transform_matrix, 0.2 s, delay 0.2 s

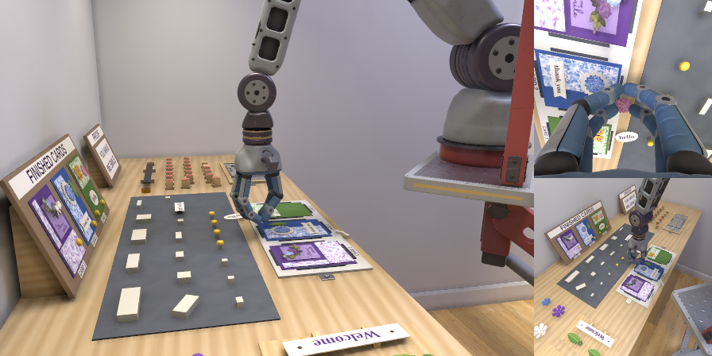R 627 248 44, -1 0 -100, 58 81 0, 0, tips 18 -6 146, 18 7 146, -18 16 147, -18 -15 147. Base. Camera 142 1018 351, 50 -83 -24, -86 -52 0
matrix: -0.814 0.581 -0.007 0.627 0.581 0.814 0.003 0.248 0.007 -0.002 -1.000 0.044; gripper: 0.000; thumb: 0.018 -0.006 0.146; index: 0.018 0.007 0.146; middle: -0.018 0.016 0.147; ring: -0.018 -0.015 0.147
base: 0.000 0.000 0.000

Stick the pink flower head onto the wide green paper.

matrix: -0.974 0.226 -0.009 0.668 0.226 0.974 0.006 0.147 0.010 0.004 -1.000 0.038; thumb: 0.018 -0.003 0.145; index: 0.018 0.004 0.144; middle: -0.018 0.009 0.145; ring: -0.018 -0.008 0.144
